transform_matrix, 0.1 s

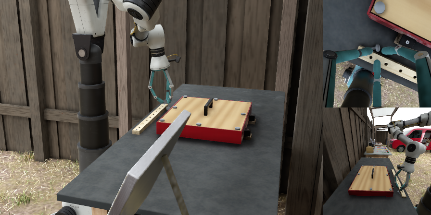R 345 45 47, 14 10 -98, -4 -99 -11, 22, tips 0 -17 200, 15 9 200, -15 9 199. Base. Camera 888 -1497 521, -33 90 -30, 94 34 0
matrix: 0.989 -0.044 0.142 0.345 -0.058 -0.993 0.099 0.045 0.136 -0.106 -0.985 0.047; gripper: 0.022; thumb: 0.000 -0.017 0.200; index: 0.015 0.009 0.200; middle: -0.015 0.009 0.199
base: 0.000 0.000 0.000

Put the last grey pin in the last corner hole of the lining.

matrix: 0.989 -0.044 0.141 0.345 -0.058 -0.993 0.099 0.045 0.136 -0.106 -0.985 0.047; gripper: 0.020; thumb: 0.000 -0.018 0.199; index: 0.015 0.008 0.199; middle: -0.009 0.005 0.199
